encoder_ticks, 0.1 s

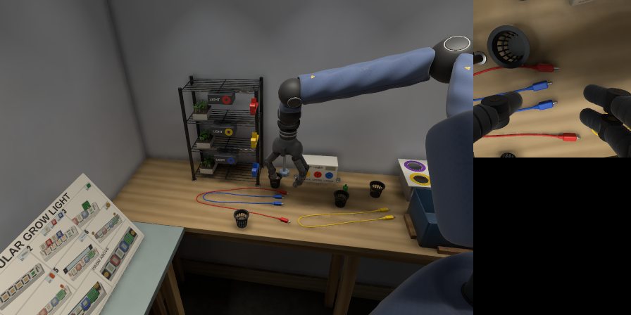R joints 120 29 -119 101 -71 25 -63, 777 -134 97, -3 4 -100, -74 -67 0, 68, tips 0 -46 174, 15 45 175, -15 44 175. Torso joints 577. Base. Camera -54 334 820, 79 -27 -55, -35 -94 -5
3409,2374,699,3193,1243,2332,1333,68,0,-46,174,15,45,175,-15,44,175,577,0,0,2048

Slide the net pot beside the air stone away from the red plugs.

3397,2365,706,3147,1224,2318,1530,68,0,-46,174,15,45,175,-15,44,175,578,0,0,2048
